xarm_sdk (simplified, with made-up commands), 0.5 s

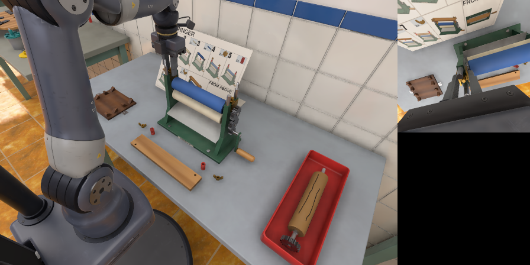R 490 135 228, 0 0 -100, 0 -100 0, 24. Camera 42 -352 607, 54 43 -73, 63 -77 2
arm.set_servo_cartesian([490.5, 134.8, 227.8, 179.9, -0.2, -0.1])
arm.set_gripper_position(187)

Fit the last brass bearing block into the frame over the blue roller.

arm.set_servo_cartesian([491.1, 134.5, 223.6, 180.0, -0.3, -0.1])
arm.set_gripper_position(272)
